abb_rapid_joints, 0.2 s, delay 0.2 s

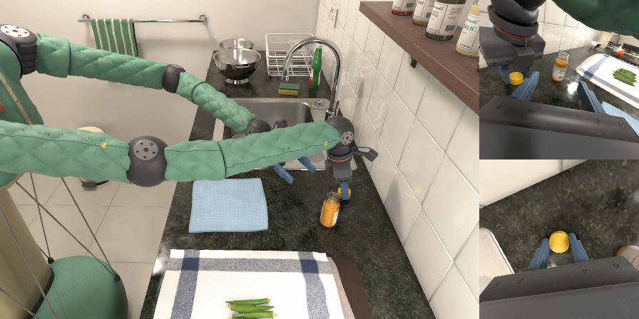R joints 78 1 -65 27 54 -77 -148, 1139 -49 928, 25 -4 -97, -13 -99 1, 38. L joints 67 29 -77 82 93 -8 156, 1000 -54 996, 58 -80 -17, -81 -59 0, 76. Torso joints 707. Camera 846 -815 1603, -3 81 -59, 100 3 -1
T_ROB_R: MoveAbsJ [78.0,0.6,-65.0,27.1,54.2,-77.0,-148.1], vmax, fine, tool0;
T_ROB_R: g_MoveTo 37.9;
T_ROB_L: MoveAbsJ [66.8,29.1,-77.0,81.8,93.2,-8.4,155.8], vmax, fine, tool0;
T_ROB_L: g_MoveTo 76.0;
Set_torso [706.5];

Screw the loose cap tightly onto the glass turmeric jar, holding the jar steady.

T_ROB_R: MoveAbsJ [78.7,2.5,-64.4,31.5,54.1,-80.0,-146.6], vmax, fine, tool0;
T_ROB_R: g_MoveTo 0.1;
T_ROB_L: MoveAbsJ [64.0,23.5,-73.1,75.8,96.7,-10.3,148.1], vmax, fine, tool0;
T_ROB_L: g_MoveTo 71.0;
